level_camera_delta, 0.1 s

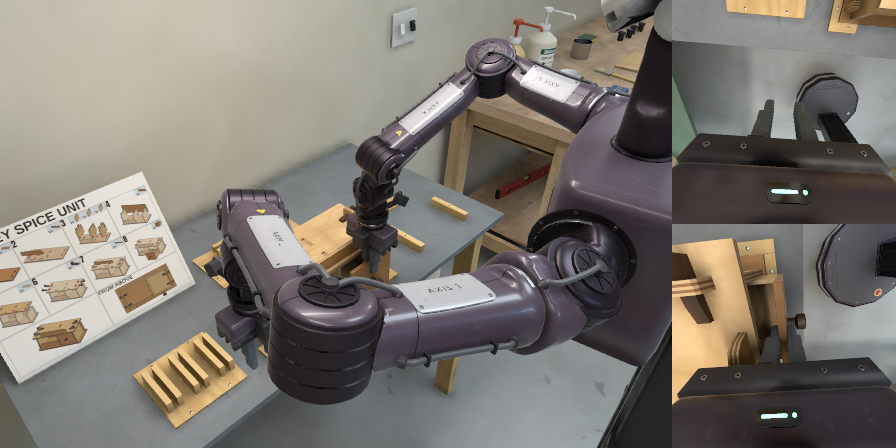R 68 791 903, 0 100 0, 70 0 -72, 9. L -134 692 569, 0 100 0, 72 0 69, 26. Base. Camera 901, -1 60 80, 100 1 0

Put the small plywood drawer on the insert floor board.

R500500499500500500515 L500500500 B500500500
